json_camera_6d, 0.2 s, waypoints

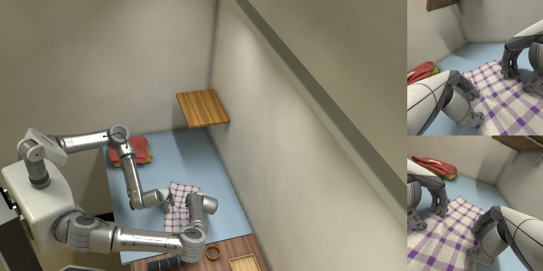R -55 368 1976, -32 66 68, 4 -71 70, 36, tips 14 25 134, 25 78 135, 7 77 136, -11 77 131. L -175 357 1975, 14 72 68, -11 69 -71, 34, tips 15 -27 134, 25 -76 135, 6 -78 135, -11 -76 131. Base. Camera 2435, 7 -73 -68
{"right": {"position": [-0.055, 0.368, 1.976], "rotation": [-0.947, -0.251, -0.200, 0.041, -0.711, 0.702], "gripper": 0.036, "thumb": [0.014, 0.025, 0.134], "index": [0.025, 0.078, 0.135], "middle": [0.007, 0.077, 0.136], "ring": [-0.011, 0.077, 0.131]}, "left": {"position": [-0.175, 0.357, 1.975], "rotation": [0.985, -0.023, -0.174, -0.110, 0.691, -0.715], "gripper": 0.034, "thumb": [0.015, -0.027, 0.134], "index": [0.025, -0.076, 0.135], "middle": [0.006, -0.078, 0.135], "ring": [-0.011, -0.076, 0.131]}, "base": [0.000, 0.000, 0.000]}

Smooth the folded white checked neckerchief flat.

{"right": {"position": [-0.055, 0.370, 1.977], "rotation": [-0.946, -0.253, -0.201, 0.040, -0.710, 0.703], "gripper": 0.027, "thumb": [0.015, 0.035, 0.132], "index": [0.025, 0.072, 0.134], "middle": [0.007, 0.074, 0.135], "ring": [-0.011, 0.072, 0.131]}, "left": {"position": [-0.174, 0.358, 1.976], "rotation": [0.985, -0.023, -0.173, -0.110, 0.690, -0.716], "gripper": 0.010, "thumb": [0.017, -0.047, 0.129], "index": [0.024, -0.065, 0.133], "middle": [0.006, -0.072, 0.134], "ring": [-0.011, -0.072, 0.131]}, "base": [0.000, 0.000, 0.000]}
